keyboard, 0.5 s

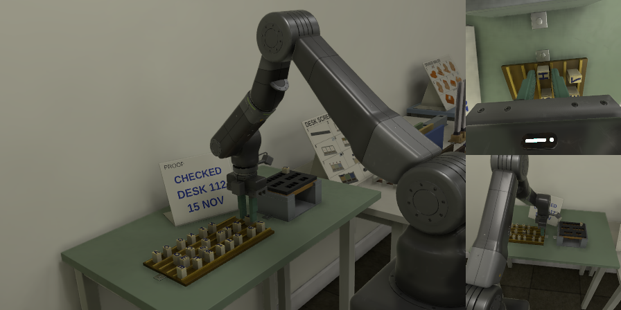R 7 571 1240, 0 100 0, 73 0 -68, 27. Base. Camera 609, -2 30 95, 100 6 0

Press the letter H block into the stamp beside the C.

> r10 x27
